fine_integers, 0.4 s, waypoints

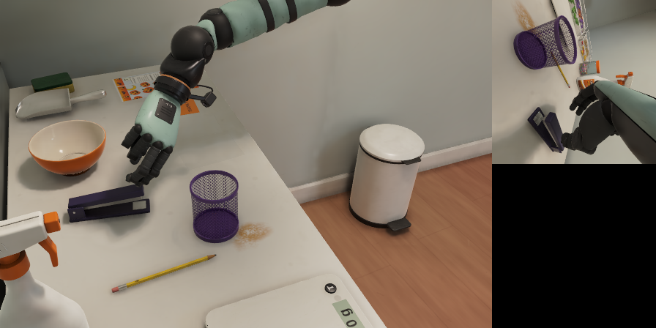R 146 -487 915, -8 -65 -76, 99 -13 1, 43, tips 15 18 124, 23 76 125, 5 76 125, -11 41 63, -27 38 57. Base. Camera 847 -526 1430, -76 26 -60, 33 94 0
14612,-48738,91466,19404,16983,-7128,4341,1493,1776,12404,2316,7640,12495,500,7594,12486,-1143,4073,6308,-2720,3813,5719,0,0,0

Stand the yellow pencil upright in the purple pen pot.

14631,-48613,91688,19399,16995,-7119,4785,1487,1350,12506,2328,8184,12644,500,7320,12384,-1147,3974,6592,-2726,3709,5832,-12,21,5
